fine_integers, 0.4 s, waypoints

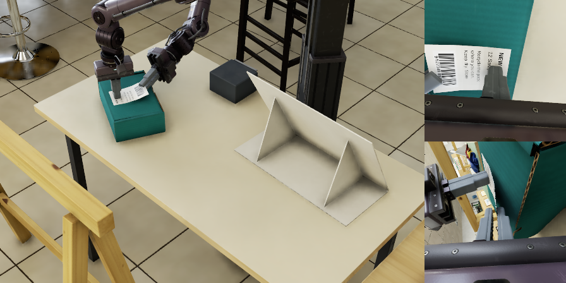R 486 110 96, 62 74 -25, -30 -7 -95, 6. L 572 141 90, 0 0 -100, 97 24 0, 0. Base. Camera 435 1751 1240, -8 -76 -65, -100 10 0
48613,10954,9645,-16626,7866,-3625,646,57188,14089,8993,19331,24756,37,0,0,0,0

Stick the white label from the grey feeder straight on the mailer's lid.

45485,9434,10364,-16625,7878,-3621,823,57045,14041,8867,19324,24732,19,0,-4,-1,-1
